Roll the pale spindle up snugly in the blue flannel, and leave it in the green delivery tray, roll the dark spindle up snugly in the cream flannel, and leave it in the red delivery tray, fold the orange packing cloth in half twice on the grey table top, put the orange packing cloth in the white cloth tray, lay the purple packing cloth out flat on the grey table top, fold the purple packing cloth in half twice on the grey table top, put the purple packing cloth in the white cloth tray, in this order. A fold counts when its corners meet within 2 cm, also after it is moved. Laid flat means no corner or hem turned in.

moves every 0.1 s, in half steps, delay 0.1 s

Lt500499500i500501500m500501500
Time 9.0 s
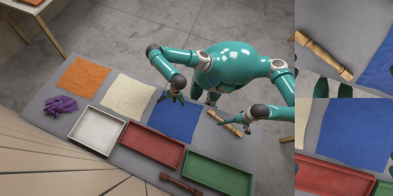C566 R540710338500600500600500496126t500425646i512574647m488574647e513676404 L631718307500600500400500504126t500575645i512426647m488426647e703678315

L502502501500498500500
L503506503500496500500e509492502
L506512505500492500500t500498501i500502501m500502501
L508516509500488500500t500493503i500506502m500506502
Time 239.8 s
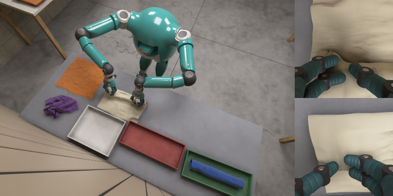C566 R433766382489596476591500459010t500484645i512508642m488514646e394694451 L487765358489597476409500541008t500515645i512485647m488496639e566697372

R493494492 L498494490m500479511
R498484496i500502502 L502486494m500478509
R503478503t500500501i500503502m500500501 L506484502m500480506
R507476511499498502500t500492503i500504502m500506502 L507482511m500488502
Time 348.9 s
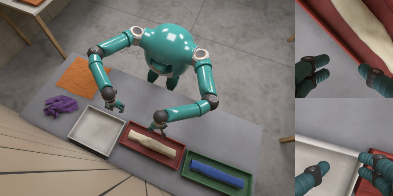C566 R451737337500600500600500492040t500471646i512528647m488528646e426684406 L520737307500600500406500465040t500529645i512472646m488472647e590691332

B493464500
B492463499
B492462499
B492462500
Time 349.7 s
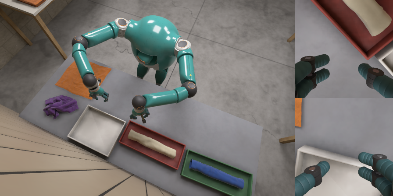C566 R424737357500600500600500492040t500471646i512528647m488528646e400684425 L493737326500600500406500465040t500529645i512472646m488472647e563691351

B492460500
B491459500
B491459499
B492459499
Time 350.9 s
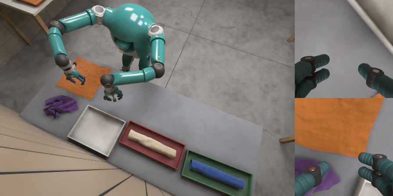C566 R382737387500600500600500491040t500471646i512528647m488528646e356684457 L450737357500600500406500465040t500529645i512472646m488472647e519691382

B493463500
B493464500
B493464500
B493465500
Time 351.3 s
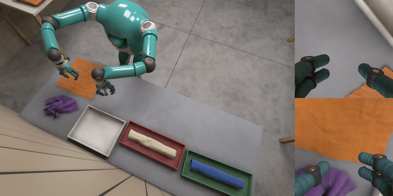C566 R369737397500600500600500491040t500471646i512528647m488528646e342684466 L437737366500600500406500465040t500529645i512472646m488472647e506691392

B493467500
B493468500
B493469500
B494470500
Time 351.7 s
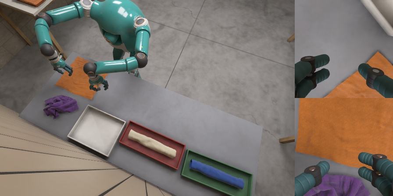C566 R355737407500600500600500491040t500471646i512528647m488528646e330684475 L424737376500600500406500465040t500529645i512472646m488472647e494691401

B494471499
B495473499
B495475500
B495477500
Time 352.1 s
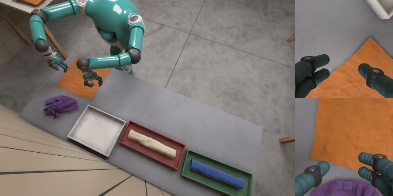C566 R346737414500600500600500491040t500471646i512528647m488528646e320684483 L414737383500600500406500466040t500529645i512472646m488472647e483691408

B495478500
B496480500
B496481500
B497483500
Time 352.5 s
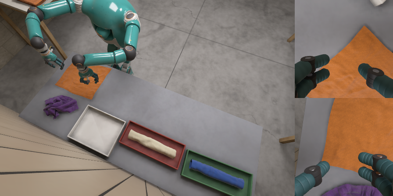C566 R337737420500600500600500491040t500471646i512528647m488528646e312684489 L406737389500600500406500466040t500529645i512472646m488472647e475691414

B497485500
B497487500
B497488500
B498490500
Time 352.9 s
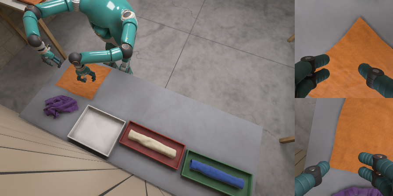C566 R332737424500600500600500491040t500471646i512528647m488528646e307684493 L400737393500600500406500466040t500529645i512472646m488472647e470691418

B499492500
B499495500
B499497500
hold
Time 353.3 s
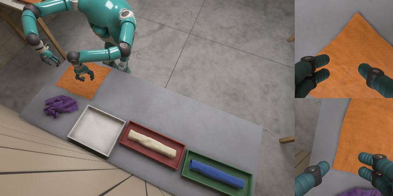C566 R329737425500600500600500491040t500471646i512528647m488528646e304684495 L398737394500600500406500466040t500529645i512472646m488472647e467691420

hold
hold
R500504497500504500500 L500504497
R500508497500510500500 L498508496
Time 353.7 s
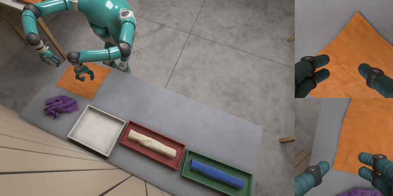C566 R329737425500600500600500491040t500471646i512528647m488528646e303684495 L398737394500600500406500466040t500529645i512472646m488472647e467691420

R498512493500516500500 L497512495
R498516490500520500500 L495516493
R497522487500524500500 L495520491
R497524487500528500500 L495522491
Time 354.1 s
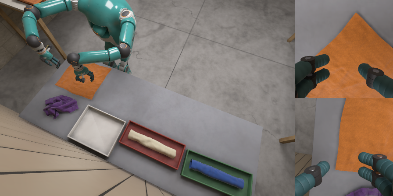C566 R329740424500600500598500478040t500471646i512528647m488528646e304685494 L397740393500600500406500466040t500529645i512472646m488472647e466692420

R497524487500530500500 L495522491
R497524487500530500500 L493522489
R497524487500530500500 L493522489
R497524487500530500500 L493522489
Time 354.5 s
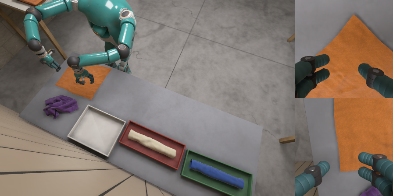C566 R328745421500600500591500458040t500471646i512528647m488528646e305687492 L396745391500600500406500466040t500529645i512472646m488472647e464694420

R499524486500530500500 L494524488
R499524486500530500500 L496524489
R497524487500528500500e508504493 L495522491
R497524487500528500500 L493522489
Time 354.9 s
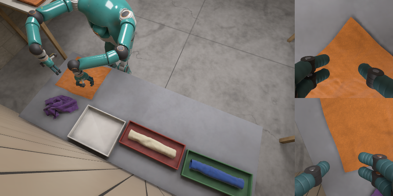C566 R328751418500600500579500438040t500471646i512528647m488528646e307690490 L395750389500600500406500466040t500529645i512472646m488472647e462697420

R497522487500528500500 L493522489
R497524487500530500500 L493522489
R499524486500530500500 L493522489
R497524487500530500500 L495524491
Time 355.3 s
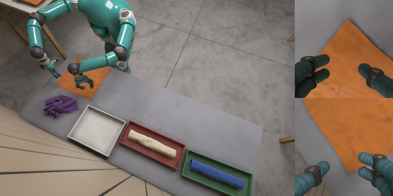C566 R327756416500600500563500423040t500471646i512528647m488528646e309692488 L393755386500600500406500466040t500529645i512472646m488472647e460699420

R497524487500530500500 L496524489
R497524487500528500500 L493522489
R499522489499526502500 L493520489
R499520489499522502500 L496518492
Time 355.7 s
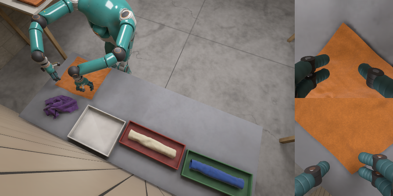C566 R327761413500600501546500411040t500471646i512528647m488528646e312695485 L392760384500600500406500466040t500529645i512472646m488472647e457702420

R498514493500518500500 L497514495
R498510496500512500500 L498508496
R500504497498506499500
hold
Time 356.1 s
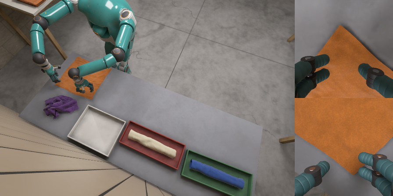C566 R326763412500600500535500406040t500471646i512528647m488528646e313697484 L391762383500600500406500466040t500529645i512472646m488472647e456703421

R500500500500500500500 L500500500
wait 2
R501500496 L501502498
R501504493 L504506495
R499508489 L509512492
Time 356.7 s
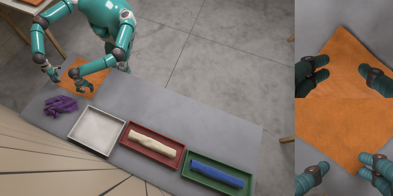C566 R326764411500600500534500406040t500471646i512528647m488528646e313698484 L391762383500600500406500466040t500529645i512472646m488472647e456703421

R497512485 L512514492502500501500
R498516483 L512518492
R499520486 L509520492
R500522490 L507522495
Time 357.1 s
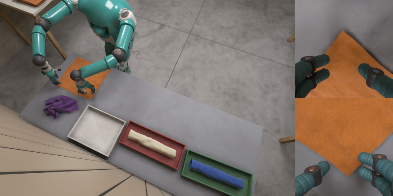C566 R326766408500600500535500406040t500471646i512528647m488528646e317700482 L394765381500600500406500466040t500529645i512472646m488472647e457705421

R499522494 L503522497
R500520497 L501522498
R498518499 L500520500
R500514500 L500514500
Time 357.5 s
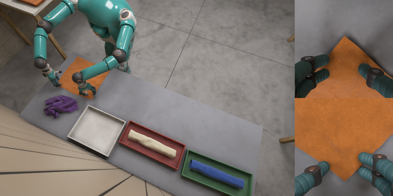C566 R326771407500600500534500406040t500471646i512528647m488528646e319702480 L394770380500600500406500466040t500529645i512472646m488472647e457707421

R500512500 L500510500
hold
hold
hold
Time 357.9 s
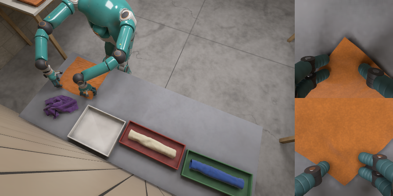C566 R326773407500600500535500406040t500471646i512528647m488528646e319704480 L395772380500600500406500466040t500529645i512472646m488472647e457708421

L500500500
R500502500 L500502500
R500506500 L500506500
R500508500 L500508500
R500508500 L500508500
R500508500 L500510500
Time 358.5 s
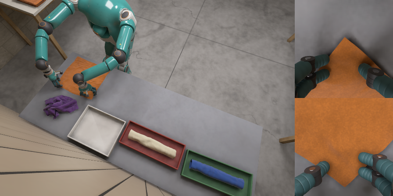C566 R326774407500600500535500406040t500471646i512528647m488528646e320704480 L395773380500600500406500466040t500529645i512472646m488472647e457708421

R500508500
L500508500
hold
hold
Lt500500501
hold
Rm500500501
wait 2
Rt500502500i500498500m500498500 Lt500497500i500501500m500501500
Rt500506499i500496499m500496499 Lt500494498i500504499m500504499
R500508500t500510498i500493499m500493499 Lt500491498i500506499m500506499
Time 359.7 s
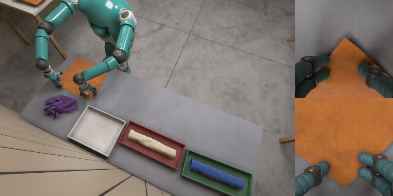C566 R326774407500600500535500406040t500471645i512528646m488528647e319705480 L395773380500600500406500466040t500529646i512472646m488472646e457709421

Rt500508498 Lt500493498
Rt500507498i500494499m500493499 Lt500492498i500505499m500506499
Rt500503500 L500506500t500496499m500504500
Rt500501500i500498500m500498500 Lt500498500i500502500
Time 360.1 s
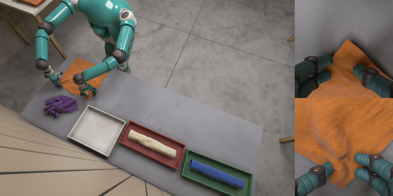C566 R326775407500600499535500406025t500480643i512522645m488522645e320705480 L395773380500600500406500466026t500521644i512478645m488477645e457709421

R499506502t500497501i500501501m500501501 L500506500t500507502i500497501m500497502
R500508500t500495502i500502502m500503502 L500508500t500505502i500498501m500497502
Rt500495502i500503501 Lt500505502i500498501m500497502
Rt500499501i500501501m500501501 Lt500500501m500498501
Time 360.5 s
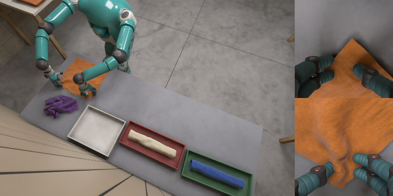C566 R326775407500600499535500406023t500480644i512520645m488520645e320705480 L394773380500600500406500466026t500522644i512478646m488479645e457709421

Rt500504500i500498500m500498500 Lt500495499i500504499m500502500
Lt500490497i500508498m500506499
Rt500503500
R499508502t500503500i500497500m500497500 Lt500492498i500507499m500507499
Rt500501500i500498500m500498500 Lt500497500i500504500m500504500
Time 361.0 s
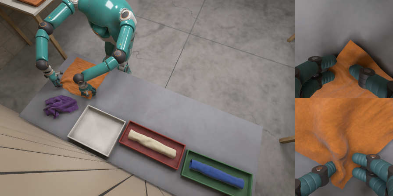C566 R326775407500600500535500406019t500482644i512519646m488519646e320705480 L395773380500600500406500466014t500514642i512483644m488483644e457709421

Rt500502500i500497500m500497500 Lt500508503i500496502m500495503
R498502499 L498502499i500494503m500493504
Rm500499500 Li500493503m500492504
Rt500501500m500499500 Lt500505502i500494502m500492503
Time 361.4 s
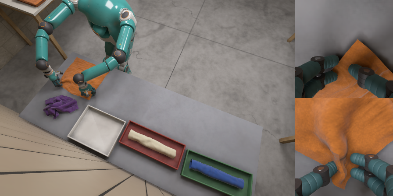C566 R326775407500600500534500406015t500484644i512516646m488516645e320705480 L394773380500600500406500466015t500516644i512484645m488485645e457709421

Rt500501500i500499500 Lm500492503
Rm500499500 L503506500m500492503
Lm500492502
Rt500504499i500497500m500497500 Lm500492502
R501504498i500496499m500496499 Lm500492502
R501506498t500504499
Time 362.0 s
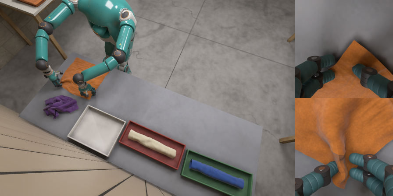C566 R326775407500600500534500406012t500486644i512515645m488515645e320705480 L394773380500600500406500466023t500521646i512479647m488482646e456708421

Rt500502500i500498500m500498500 Li500499500m500493502
Rt500499501i500500501m500500501
R500506500i500501501m500501501 Li500501500
Rt500498501 Lt500499500
Rm500502501 Li500502500
Rt500497501i500502501
Rt500496502m500503502
Rt500498501m500502501
Rt500502500i500499500m500499500
Rt500504499i500497499m500498499
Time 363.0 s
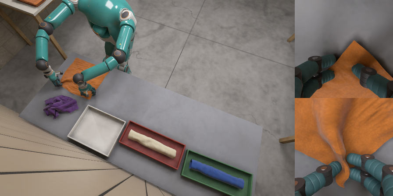C566 R326775407500600500534500406005t500489644i512512645m488511645e320705480 L394773380500600500406500466022t500520646i512480647m488480647e456708421

hold
Rt500506498i500495499m500495499
Lt500501500m500494502
Rt500508497i500493498m500493498
hold
R499506502t500509496i500492497m500493497
Rm500492497
